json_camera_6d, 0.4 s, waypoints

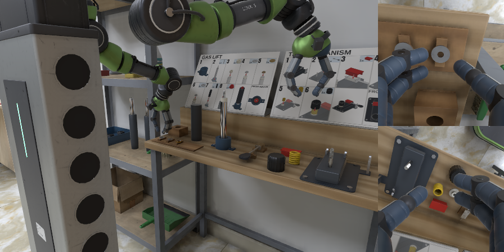R 315 -95 656, 1 97 24, -99 -2 15, 30, tips 0 -24 145, 12 23 147, -12 23 147. L -124 15 1105, 2 97 24, -79 -13 60, 28, tips 0 23 146, 12 -23 146, -12 -22 147. Base. Camera 337, -1 -97 -24
{"right": {"position": [0.315, -0.095, 0.656], "rotation": [-0.151, 0.241, -0.959, -0.988, -0.024, 0.149], "gripper": 0.030, "thumb": [0.000, -0.024, 0.145], "index": [0.012, 0.023, 0.147], "middle": [-0.012, 0.023, 0.147]}, "left": {"position": [-0.124, 0.015, 1.105], "rotation": [-0.615, 0.198, -0.764, -0.789, -0.134, 0.600], "gripper": 0.028, "thumb": [0.000, 0.023, 0.146], "index": [0.012, -0.023, 0.146], "middle": [-0.012, -0.022, 0.147]}, "base": [0.000, 0.000, 0.000]}

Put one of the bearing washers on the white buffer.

{"right": {"position": [0.316, -0.095, 0.656], "rotation": [-0.151, 0.241, -0.959, -0.988, -0.023, 0.150], "gripper": 0.030, "thumb": [0.000, -0.024, 0.145], "index": [0.012, 0.023, 0.147], "middle": [-0.012, 0.023, 0.147]}, "left": {"position": [-0.125, 0.038, 1.112], "rotation": [-0.611, 0.200, -0.766, -0.792, -0.138, 0.595], "gripper": 0.028, "thumb": [0.000, 0.023, 0.146], "index": [0.012, -0.022, 0.146], "middle": [-0.012, -0.022, 0.147]}, "base": [0.000, 0.000, 0.000]}
